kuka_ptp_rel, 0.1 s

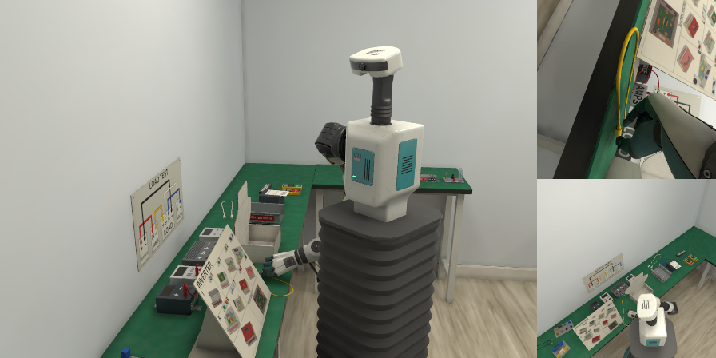R joints -49 11 96 -98 -41 62, 154 -371 18, 13 -86 -49, 99 13 5, 9, tips 15 30 125, 15 63 125, 6 44 75, -10 40 66, -21 39 59. Torso joints 451. Base. Camera 1242 943 920, -61 -73 -30, -76 65 -1

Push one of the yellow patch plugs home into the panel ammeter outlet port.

PTP_REL {A1 0.27, A2 -0.01, A3 -0.53, A4 -0.31, A5 0.01, A6 0.41}
